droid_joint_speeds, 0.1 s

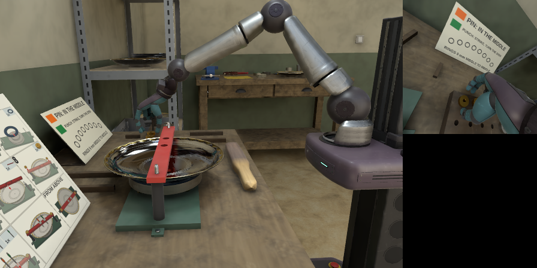R joints 37 42 26 80 -30 26 17, 669 -202 876, 0 0 -100, 96 -29 0, 45, tips 15 17 124, 24 77 126, 7 77 125, -10 40 66, -21 39 60. Torso joints 570. Base. Camera 530 814 1147, -5 -96 -28, -100 5 -1

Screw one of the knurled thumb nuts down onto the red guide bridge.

[0.01, 0.00, 0.00, 0.00, 0.01, 0.01, -0.01, 0.53, 0.000, 0.000, 0.000, 0.000, 0.000, 0.000, 0.000, 0.000, 0.000, 0.000, 0.000, 0.000, 0.000, 0.000, 0.000, 0.000, 0.000, 0.000, 0.00]
